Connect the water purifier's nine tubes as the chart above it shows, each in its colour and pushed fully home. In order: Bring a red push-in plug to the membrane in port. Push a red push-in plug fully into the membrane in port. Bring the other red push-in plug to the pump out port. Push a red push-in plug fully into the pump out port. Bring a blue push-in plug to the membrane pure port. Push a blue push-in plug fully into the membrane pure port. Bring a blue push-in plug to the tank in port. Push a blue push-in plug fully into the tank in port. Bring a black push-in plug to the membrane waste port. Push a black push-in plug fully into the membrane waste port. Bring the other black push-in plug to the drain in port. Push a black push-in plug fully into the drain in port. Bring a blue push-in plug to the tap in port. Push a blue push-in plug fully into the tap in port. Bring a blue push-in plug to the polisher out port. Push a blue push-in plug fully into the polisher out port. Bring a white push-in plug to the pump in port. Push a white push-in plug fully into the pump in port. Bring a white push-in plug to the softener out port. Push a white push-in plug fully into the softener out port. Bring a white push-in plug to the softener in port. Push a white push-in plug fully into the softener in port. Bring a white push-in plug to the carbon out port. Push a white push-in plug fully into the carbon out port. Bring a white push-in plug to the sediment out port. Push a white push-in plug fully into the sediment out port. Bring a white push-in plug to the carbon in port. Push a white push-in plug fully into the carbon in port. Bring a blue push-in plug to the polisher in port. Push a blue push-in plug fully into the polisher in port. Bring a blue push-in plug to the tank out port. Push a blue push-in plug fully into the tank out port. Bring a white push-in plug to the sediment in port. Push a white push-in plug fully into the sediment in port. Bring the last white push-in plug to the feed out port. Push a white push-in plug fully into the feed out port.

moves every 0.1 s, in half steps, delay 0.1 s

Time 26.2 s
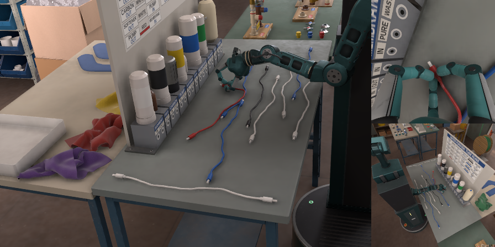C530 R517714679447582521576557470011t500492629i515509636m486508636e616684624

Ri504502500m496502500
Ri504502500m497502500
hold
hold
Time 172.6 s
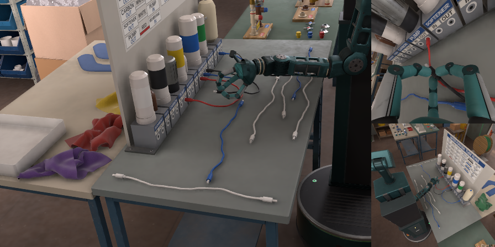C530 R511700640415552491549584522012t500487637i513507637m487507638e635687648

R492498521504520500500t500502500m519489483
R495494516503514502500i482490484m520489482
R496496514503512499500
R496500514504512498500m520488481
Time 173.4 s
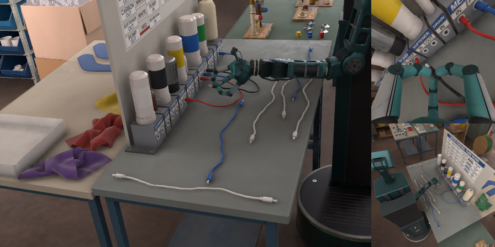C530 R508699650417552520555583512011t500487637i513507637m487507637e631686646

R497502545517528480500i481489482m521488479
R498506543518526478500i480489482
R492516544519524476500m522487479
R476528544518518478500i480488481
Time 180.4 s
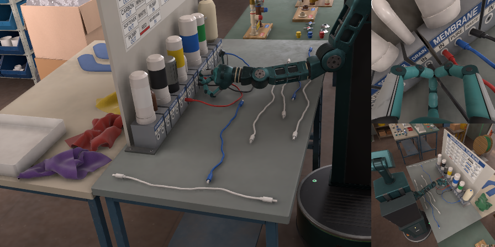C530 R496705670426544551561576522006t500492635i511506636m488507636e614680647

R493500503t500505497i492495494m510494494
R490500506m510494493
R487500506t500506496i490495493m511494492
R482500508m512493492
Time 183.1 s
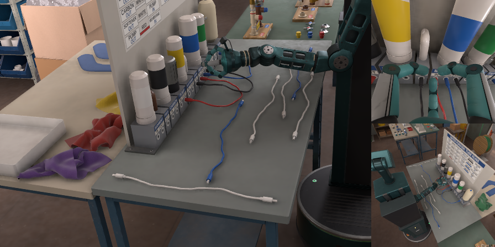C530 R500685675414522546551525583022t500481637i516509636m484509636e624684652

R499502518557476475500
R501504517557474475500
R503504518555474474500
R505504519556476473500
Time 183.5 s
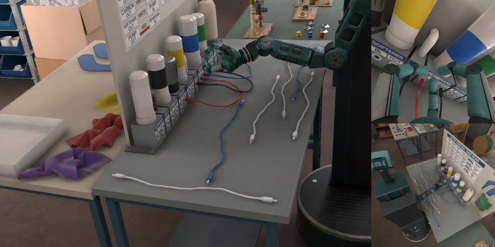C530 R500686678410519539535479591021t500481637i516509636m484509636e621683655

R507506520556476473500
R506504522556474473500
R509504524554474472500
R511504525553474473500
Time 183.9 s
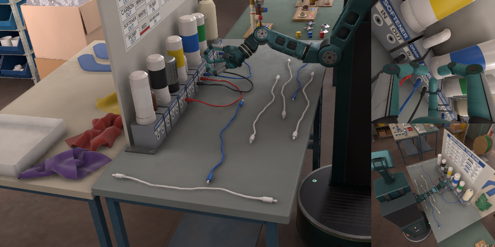C530 R501687683407522530510438578021t500481637i516509636m484509636e617681658

R512506526553472473500
R513504529554472472500
R516506528553472469500
R516506528552472468500
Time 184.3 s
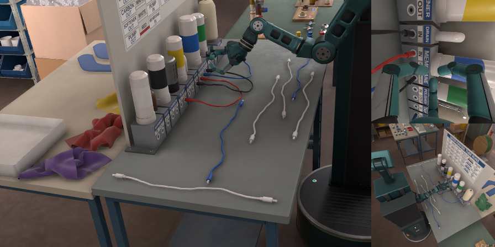C530 R504688688407531521482414547021t500481637i516509636m484509636e613678662

R519510530549470469500
R520512533548470466500
R522514534548470463500
R526516531546470462500
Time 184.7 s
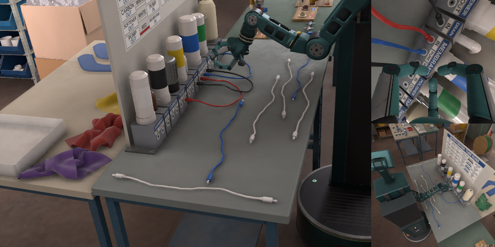C530 R508691694412544515457410512021t500481637i516509636m484509636e608675665

R528518531542470460500
R530518532542470457500
R534518532540470456500
R539518532538470453500
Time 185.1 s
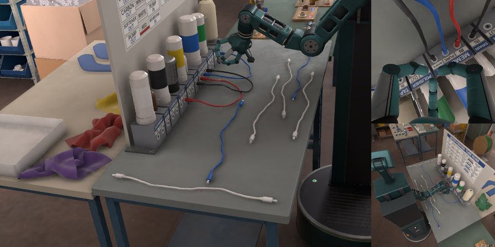C530 R515696702427566514433433468021t500481637i516509636m484509636e603672666

R544516531536470452500
R545514529532472449500
R549512527532474447500
R553506524531474444500
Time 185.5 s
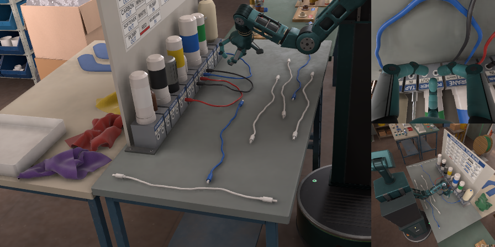C530 R525699709451585519426470440021t500481637i516509636m484509636e599669666

R557502522528476442500
R559500519525478443500
R561500518525478443500
R561500518528478442500
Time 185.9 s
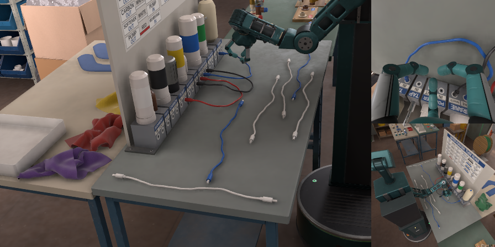C530 R537700713480593529432509427021t500481637i516509636m484509636e596668664

R561502515528480442500
R556504515524482447500
R544504512518484457500
R532504509514488469500
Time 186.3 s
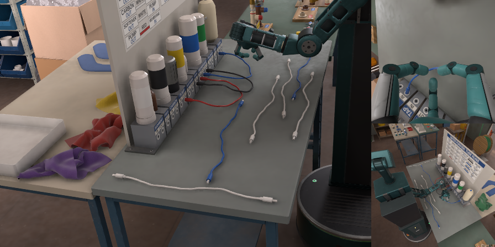C530 R552700718516586548459550423021t500481637i516509636m484509636e598670661

R516502505509494485500
R504502500503498495500
hold
hold
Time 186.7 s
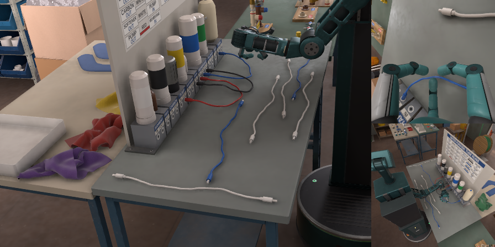C530 R555701719523582553468557425021t500481637i516509636m484509636e600671660

B501500500
B506500500
B515500499
B526500498
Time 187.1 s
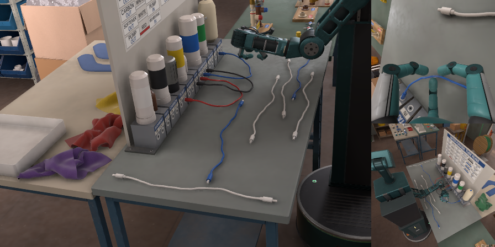C530 R555701718522582553468557424021t500481637i516509636m484509636e600671659

R499498495 B536500497
B545500497
B553500496
B560500496
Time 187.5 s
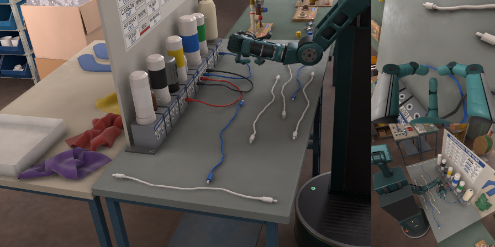C530 R549700702523582552467557425021t500481637i516509636m484509636e595671646

B564500496
B567500496
B569499496
B569499496
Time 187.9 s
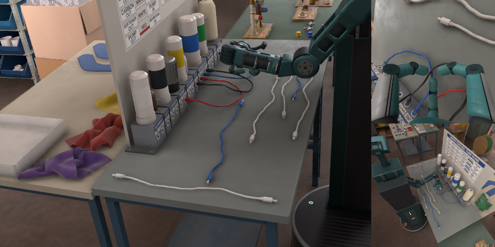C530 R541700677523582552467557425021t500481637i516509636m484509636e586671621

B567500498
B564500499
B559500497
B552500497
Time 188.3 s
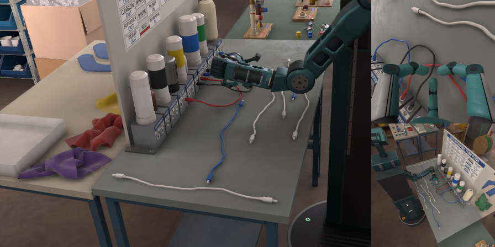C530 R532700651524582552466557425021t500481637i516509636m484509636e577671594

B545500497
B535500498
B526500498
B515500499
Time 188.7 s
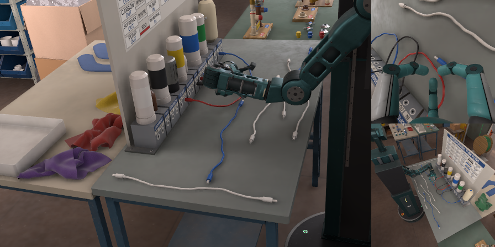C530 R526700635524582552466558426021t500481637i516509636m484509636e570671576

hold
hold
R509508512493498508500 B500500500
R517518519487494518500
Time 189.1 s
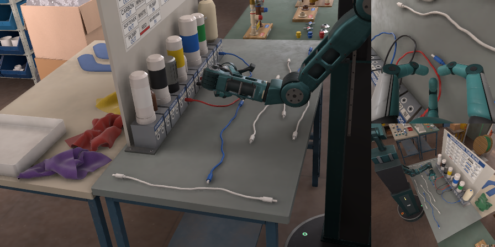C530 R526701634524582552465557425021t500481637i516509636m484509636e569671573

R522532525484494523500
R522540525483492525500
R517540522486494520500
R511536513491496511500
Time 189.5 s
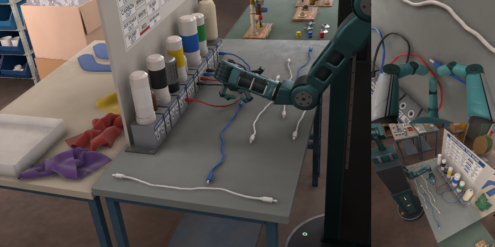C530 R530708639507590542461541418021t500481637i516509636m484509636e577676575

R507530504494498506500
R508524498
R518514490
R531506483
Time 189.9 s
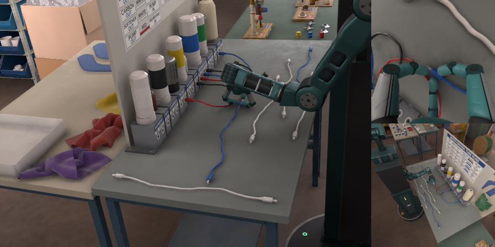C530 R531714639503592539460537416021t500481637i516509636m484509636e581678575

R536500479
R536500479
R530500481502504497500
R523500486504510493500
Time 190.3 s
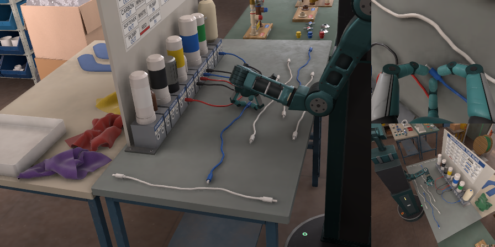C530 R539714635503592539460537416021t500481637i516509636m484509636e588682572

R510502492507520488500
R498506496509528482500
R492506498511532478500
R492506498511532478500
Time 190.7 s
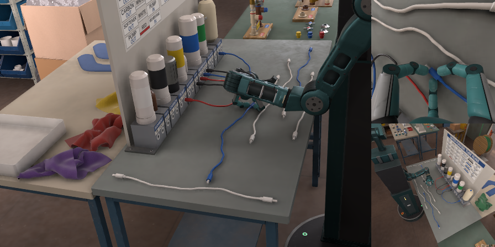C530 R541714633516589542453544423021t500481637i516509636m484509636e584680572

R495508497509528482500i501501501
R497508498508524486500i502501502
R498508499505514491500
hold
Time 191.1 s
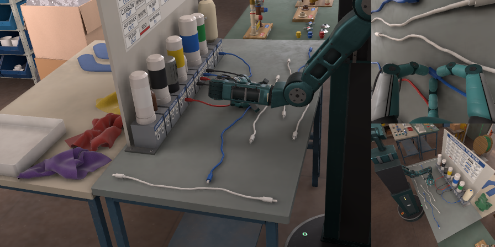C530 R540714633537583542445556438019t500481637i515509635m485509635e572673575

R502508501i503502503m498501502
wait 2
Rt500503499i499500501m501500501
Rt500505500i496498501m503498501
Rt500505500i496498500
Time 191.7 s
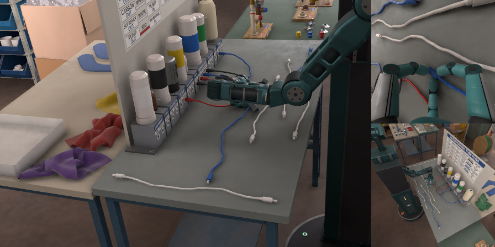C530 R540714633538582542445557439019t500481637i515509636m485509636e570672576

Rt500504500i496498500m504498500
Rt500501498i497498497m503498497
Rt500505495i490494492m510494492
Rt500510491i484490485m516491485
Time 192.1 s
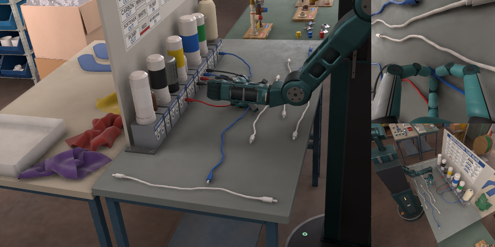C530 R540714633538582542445557439013t500486636i513507637m487508637e570672576

Rt500512491i480488482m520488482
R503506502t500509495i479488480m522488480
R503492502t500502501i479488480m521488481
R503474502t500496506i481490483m520489483
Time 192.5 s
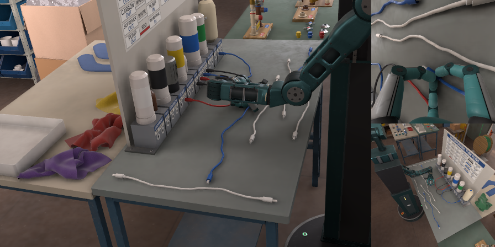C530 R540714633538582542445557439005t500497626i512507636m487508636e570672576

R502452501t500496505i484491486m517490486
R500442500t500495505i486492488m515491488
R500448500t500495505i487493489m513492489
R500460500t500494505i488493490m512493490
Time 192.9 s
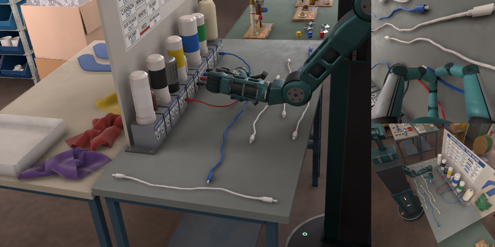C530 R540707633538582542445557439004t500498626i512507636m487508636e571672576

R500478500i489493491m512493491
Rt500495505
Rt500497504i488493490m513493490
Rt500503501i487492490m513492490
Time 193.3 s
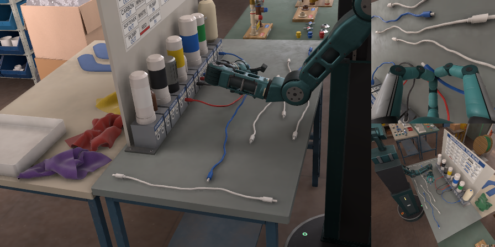C530 R540700633538582542445557439005t500494628i511506635m489507636e570672576

hold
Ri487493491m512493491
Rt500502501i488493492m511494492
Rt500501501i490494492m510494493
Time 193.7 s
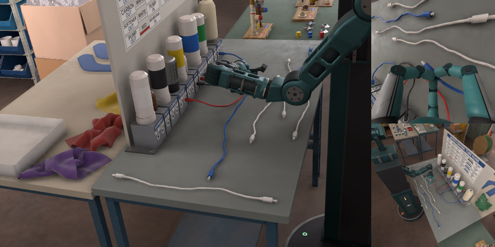C530 R540700633538582542445557439003t500494631i510506636m490506636e570672576

Rt500499502i492496495m507496495
R502508501500494500500t500498503i494497496m505497497
R501518503500488500500t500497503i495497497m504498497
R501534503500482500500t500497503i496498498m503498498
